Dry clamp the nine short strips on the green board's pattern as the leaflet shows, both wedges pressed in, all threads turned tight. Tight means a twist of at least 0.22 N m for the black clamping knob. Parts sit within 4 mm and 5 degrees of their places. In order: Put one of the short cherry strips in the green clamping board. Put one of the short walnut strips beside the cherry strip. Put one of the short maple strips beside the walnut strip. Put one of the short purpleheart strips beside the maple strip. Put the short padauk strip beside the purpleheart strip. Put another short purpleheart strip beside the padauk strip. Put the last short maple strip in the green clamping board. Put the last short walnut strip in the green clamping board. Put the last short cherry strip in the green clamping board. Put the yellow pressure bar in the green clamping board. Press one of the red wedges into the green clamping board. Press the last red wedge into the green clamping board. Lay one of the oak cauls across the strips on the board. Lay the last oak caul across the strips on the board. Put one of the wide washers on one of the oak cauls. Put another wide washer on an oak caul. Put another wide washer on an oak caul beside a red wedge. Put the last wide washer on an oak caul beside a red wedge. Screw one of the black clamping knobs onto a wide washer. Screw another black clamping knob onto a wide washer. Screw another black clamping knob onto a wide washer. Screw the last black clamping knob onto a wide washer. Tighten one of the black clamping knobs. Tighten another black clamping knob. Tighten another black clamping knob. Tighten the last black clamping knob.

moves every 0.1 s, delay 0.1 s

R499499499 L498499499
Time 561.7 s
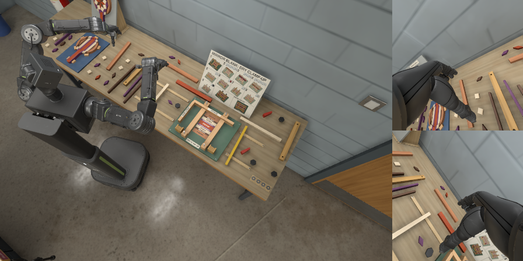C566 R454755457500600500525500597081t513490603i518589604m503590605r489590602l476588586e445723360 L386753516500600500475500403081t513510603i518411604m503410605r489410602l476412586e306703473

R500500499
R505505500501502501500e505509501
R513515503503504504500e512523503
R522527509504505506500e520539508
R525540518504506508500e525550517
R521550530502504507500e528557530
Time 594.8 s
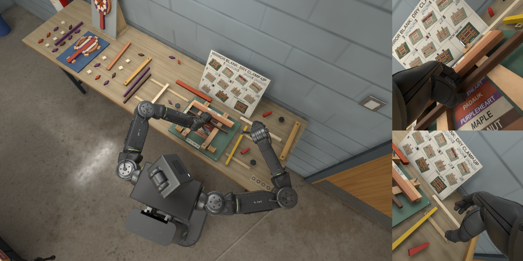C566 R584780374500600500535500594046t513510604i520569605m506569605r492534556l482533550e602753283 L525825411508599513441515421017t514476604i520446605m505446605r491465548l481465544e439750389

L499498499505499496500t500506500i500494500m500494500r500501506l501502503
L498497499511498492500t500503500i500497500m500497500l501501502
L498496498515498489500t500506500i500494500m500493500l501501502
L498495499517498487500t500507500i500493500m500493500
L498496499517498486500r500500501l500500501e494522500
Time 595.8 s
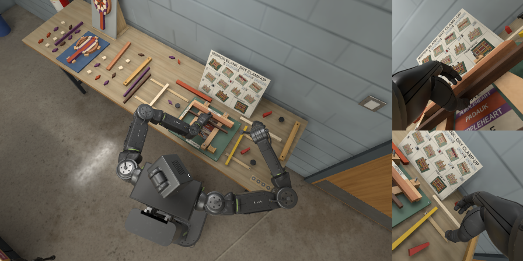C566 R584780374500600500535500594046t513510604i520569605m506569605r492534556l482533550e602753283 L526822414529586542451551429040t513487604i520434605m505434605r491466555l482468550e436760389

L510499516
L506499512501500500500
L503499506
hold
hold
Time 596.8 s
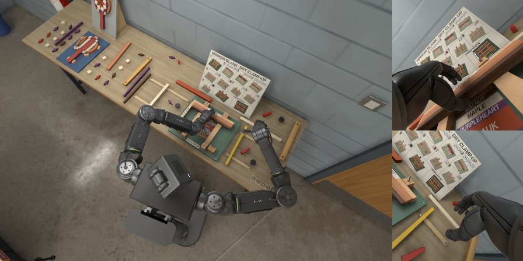C566 R591786380501600503540497591039t513514604i520566605m506567605r492534555l482533550e602756285 L530820418529586543451552430041t513487604i520434605m505434605r491466555l482468550e438760389

R533534532506508496500t500498500i500499500e496513519 L492458494e490470501
R533534531507509496500 L489451497498499501500e486465501
R532535531507509496500t500498500 L475454501495498502500e474463500
R531538529506508496500 L457462505492496504500
R526541526505507497500 L443470507490495505500
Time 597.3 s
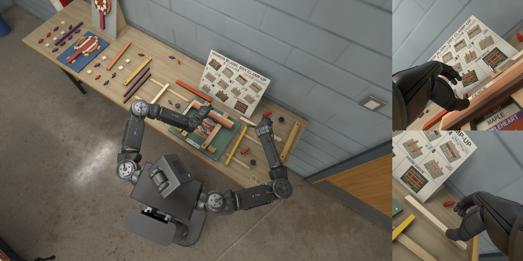C566 R606802394506599511551488585039t513513604i520565605m506565605r491534556l482533550e600762294 L522803417527588540452548426041t513487604i520434605m505434605r491466555l482468550e429745389

R519544520504505497500 L436476507489495506500e444470491
R512546513504504498500 L434479507489495506500
R507545507 L433480507488495506500
R503531502 L433479507488494506500e445479479
R500516500 L433480508488494507500e448481476
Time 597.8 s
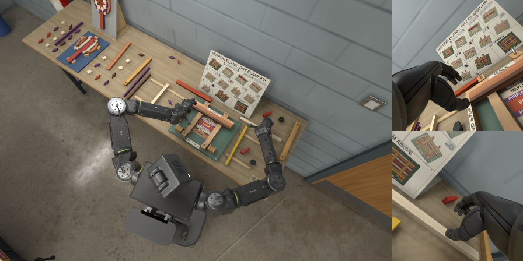C566 R612819400509599514555484582039t513513604i520565605m506565605r491534556l482533550e597768299 L497794420518594528454533417041t513487604i520434605m505434605r491466555l482468550e409737385

L433480508488494507500e451484474
R499501499500500499500 L433480508488494507500e454490473
L434480507488494506500e455500473
R499499500 L434481507487494506500e458509474
L433481508487494506500e463512475
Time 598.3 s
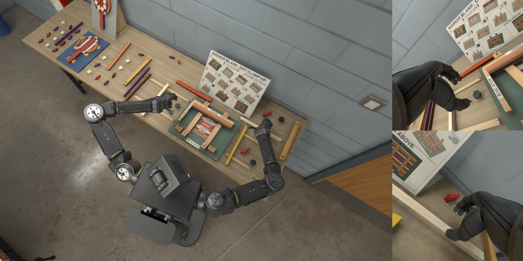C566 R612822400510599514555483582039t513513604i520565605m506565605r491534556l482533550e597770300 L468786423507599513460514410041t513487604i520434605m505434605r491466555l482468550e386731374

L437482507488495506500e470509477
L455487504492497505500
hold
L492497500
R500500499
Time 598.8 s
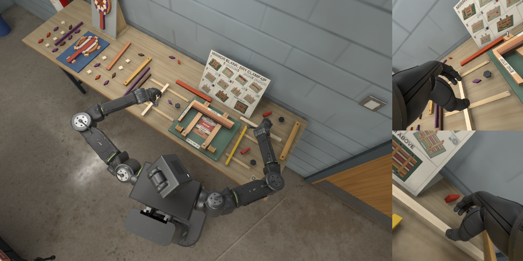C566 R612821401510599514555483582039t513513604i520565605m506565605r491534556l482533550e597770300 L448780425501600500464500407041t513487604i520434605m505434605r491466555l482468550e374735365

hold
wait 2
R500499498
R500498498
hold
hold
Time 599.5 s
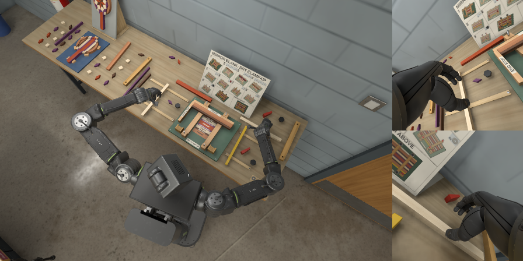C566 R612821400510599514555483582039t513513604i520565605m506565605r491534556l482533550e597770300 L448780426500600500464500407041t513487604i520434605m505434605r491466555l482468550e374735365

hold
R499511500
R499521501t500503500i500498500m500498500
R498528502t500505500i500495500m500495500
R499527501t500505500
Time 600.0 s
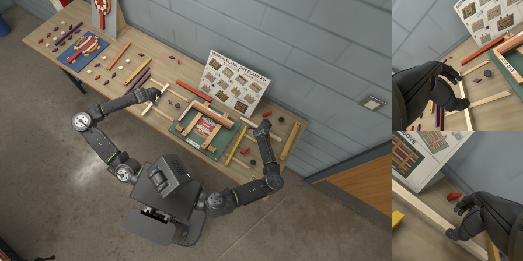C566 R612826401510599514555483582037t513515605i520564605m506564605r491534556l482533550e596771300 L448780426500600500464500407041t513487604i520434605m505434605r491466555l482468550e374735365

R499522500t500505500i500495500m500496500
R499517499t500504500i500495500m500496500
R499509499501500500500t500501500i500499500m500499500
R500504498t500508498i500497499m500496499r500500499l500500499
Rt500502500i500499500m500499500r501500500l500499500
